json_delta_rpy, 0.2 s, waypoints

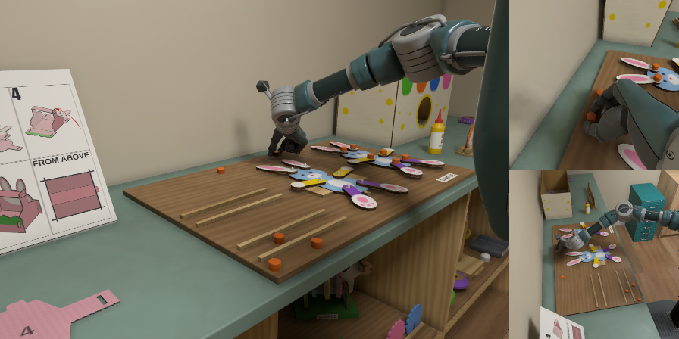R 765 -393 27, 57 -1 -82, -1 -100 1, 9, tips 15 29 125, 15 63 126, 7 44 74, -10 40 66, -22 39 60. Base. Camera 19 417 312, 69 -66 -30, -69 -72 1

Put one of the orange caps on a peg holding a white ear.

{"arm": {"position": {"x": -0.4, "y": -1.0, "z": 0.3}, "rotation": {"roll": -0.1, "pitch": 0.0, "yaw": -0.1}, "grip": 0.00, "thumb": {"thumb_x": 0.0, "thumb_y": 9.0, "thumb_z": -2.0}, "index": {"index_x": 1.0, "index_y": -8.0, "index_z": -2.0}, "middle": {"middle_x": 0.0, "middle_y": 0.0, "middle_z": -3.0}, "ring": {"ring_x": 0.0, "ring_y": 0.0, "ring_z": -3.0}, "little": {"little_x": 1.0, "little_y": 0.0, "little_z": -3.0}}, "base": {"forward": -0.1, "left": -0.1, "turn_left": 0.0}}
